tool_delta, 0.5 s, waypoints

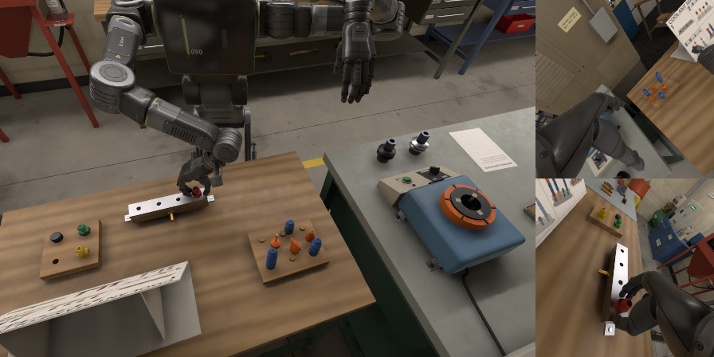R -176 742 528, 1 100 0, -100 1 2, 34, tips 15 22 125, 23 71 125, 6 71 125, -10 40 66, -21 39 60. L 210 418 647, 0 100 0, -7 0 100, 96, tips 15 12 123, 21 -106 124, 4 -106 125, -13 -107 122, -28 -104 102. Base. Camera 1640, 4 78 62, 100 -6 0

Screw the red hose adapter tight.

R500501500500499369499t500500500i500499500m500500500r500500500l500500500 L500500500500500500500
